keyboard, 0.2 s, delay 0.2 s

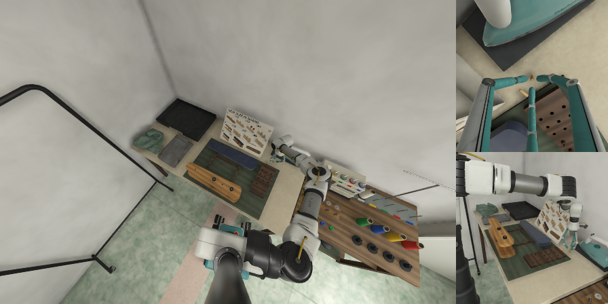R 388 1147 569, 0 100 0, -11 0 -99, 24, tips 0 -18 199, 16 9 199, -16 9 199. Base. Camera 1992, 0 87 49, 100 0 0

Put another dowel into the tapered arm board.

> f10 s1 x6 thumb 0 3 -1 index -4 -2 -1 middle 4 -2 -1
